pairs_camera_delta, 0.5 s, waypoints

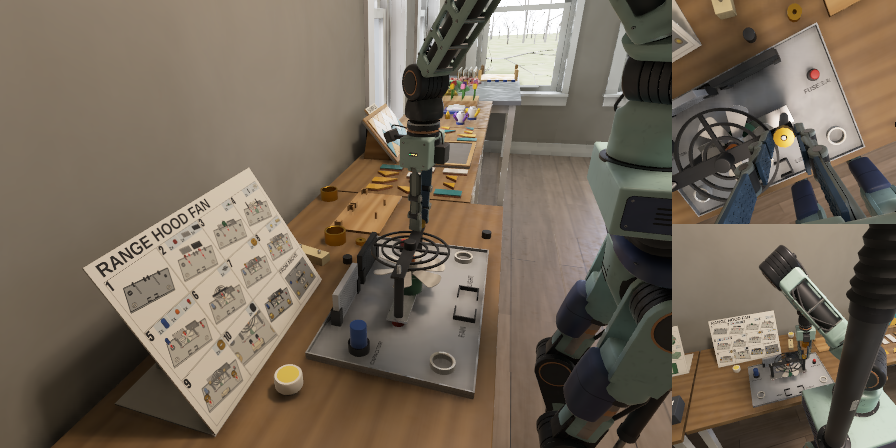R 180 -15 900, 5 90 44, 52 -39 76, 32. Base. Camera 535, -5 -90 -44

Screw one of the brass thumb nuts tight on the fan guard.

position x=+0 y=+0 z=+1 rotation rx=-0.5 ry=-17.9 rz=-8.9 grip=+5 | base forward=+0 left=+0 turn_left=+0.0
